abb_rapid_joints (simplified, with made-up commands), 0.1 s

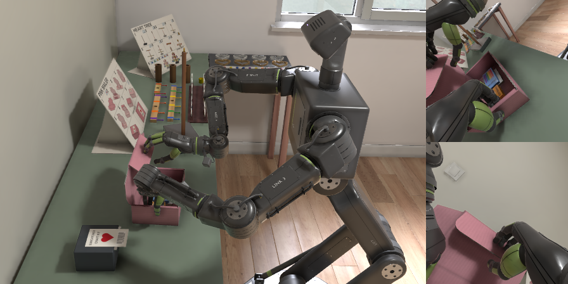R joints 85 17 -116 109 -8 -96 115, 558 -21 964, 77 -3 -64, 63 -2 77, 36, tips 15 24 124, 23 75 125, 5 75 125, -12 71 122, -27 72 109. L joints 58 30 -59 72 92 -73 -66, 530 107 837, 6 -1 -100, 9 100 0, 4, tips 17 -39 123, 21 -58 125, 4 -58 124, -13 -57 122, -28 -57 110. Torso joints 408. Base. Camera 379 1283 1755, -1 -87 -49, -100 -1 4
T_ROB_R: MoveAbsJ [85.4,16.8,-116.1,108.7,-8.4,-96.5,114.7], v10, fine, tool0;
T_ROB_R: g_MoveTo 35.9;
T_ROB_R: Set_thumb [15.0,24.2,124.1];
T_ROB_R: Set_index [22.6,74.8,124.9];
T_ROB_R: Set_middle [4.7,75.3,124.9];
T_ROB_R: Set_ring [-12.3,71.4,121.8];
T_ROB_R: Set_little [-27.4,72.0,108.9];
T_ROB_L: MoveAbsJ [58.3,29.7,-59.4,72.1,91.7,-73.0,-65.9], v10, fine, tool0;
T_ROB_L: g_MoveTo 3.7;
T_ROB_L: Set_thumb [16.6,-39.0,122.6];
T_ROB_L: Set_index [21.4,-57.8,125.5];
T_ROB_L: Set_middle [4.2,-57.6,124.0];
T_ROB_L: Set_ring [-13.0,-57.0,121.5];
T_ROB_L: Set_little [-27.8,-56.6,109.7];
Set_torso [408.4];
Set_base [0.0,0.0,0.0];

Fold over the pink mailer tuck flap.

T_ROB_R: MoveAbsJ [86.1,17.4,-114.7,109.8,-6.0,-95.8,113.5], v60, fine, tool0;
T_ROB_R: g_MoveTo 32.0;
T_ROB_R: Set_thumb [15.0,25.3,124.1];
T_ROB_R: Set_index [22.0,72.4,124.9];
T_ROB_R: Set_middle [4.2,71.0,124.8];
T_ROB_R: Set_ring [-12.1,69.3,121.8];
T_ROB_R: Set_little [-27.5,71.0,108.9];
T_ROB_L: MoveAbsJ [58.3,29.7,-59.5,72.2,91.6,-73.0,-65.8], v10, fine, tool0;
T_ROB_L: g_MoveTo 0.0;
T_ROB_L: Set_thumb [17.6,-66.0,108.6];
T_ROB_L: Set_index [19.5,-38.8,116.5];
T_ROB_L: Set_middle [4.8,-51.1,120.8];
T_ROB_L: Set_ring [-12.6,-54.4,120.5];
T_ROB_L: Set_little [-27.8,-55.7,108.8];
